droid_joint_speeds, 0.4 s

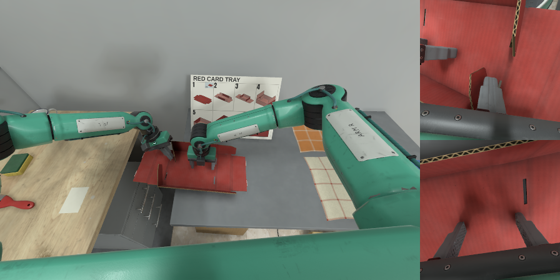R joints 82 15 -113 94 -101 66 -87, 517 -1 875, 0 0 -100, -16 -99 0, 80. L joints 83 37 -113 89 -66 55 -149, 566 143 900, -21 -40 -89, 9 90 -42, 0. Torso joints 741. Base. Head -4 50. Camera 130 -4 1527, 63 -5 -77, -8 -100 0

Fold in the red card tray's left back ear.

[0.00, 0.00, 0.00, 0.00, 0.00, 0.00, 0.00, 0.27, -0.05, -0.17, 0.04, -0.16, 0.01, 0.01, 0.03, 1.00, 0.000, 0.000, 0.000, 0.000, 0.00, 0.00]
